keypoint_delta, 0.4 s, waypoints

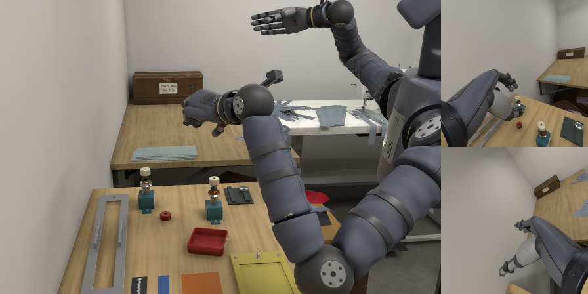R 118 84 1347, -96 17 -20, -20 4 98, 96, tips 15 -12 123, 21 106 124, 4 106 125, -13 107 122, -28 104 102. L -31 284 960, -11 76 64, 76 48 -43, 44, tips 15 -17 124, 23 -77 125, 7 -76 125, -10 -41 66, -22 -39 60. Base. Camera 545, 0 33 94, 100 -1 0

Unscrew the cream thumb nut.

R500500500 L544522540444531422472525463t500500500i500500500m500500500r499500500l500500500 B500500500
